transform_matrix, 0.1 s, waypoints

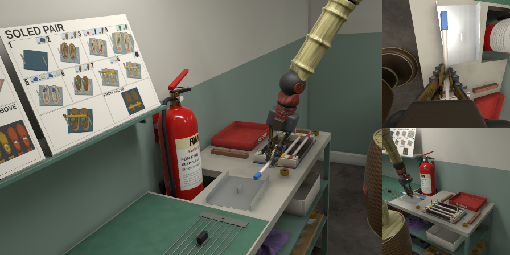R 516 50 107, 25 -9 -96, 91 -30 27, 11. Base. Camera 462 1263 645, 25 -91 -32, -97 -23 -9
matrix: 0.314 0.915 0.254 0.516 0.950 -0.300 -0.092 0.050 -0.008 0.270 -0.963 0.107; gripper: 0.011
base: 0.000 0.000 0.000

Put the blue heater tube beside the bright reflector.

matrix: 0.315 0.905 0.285 0.512 0.949 -0.301 -0.094 0.126 0.001 0.300 -0.954 0.072; gripper: 0.007
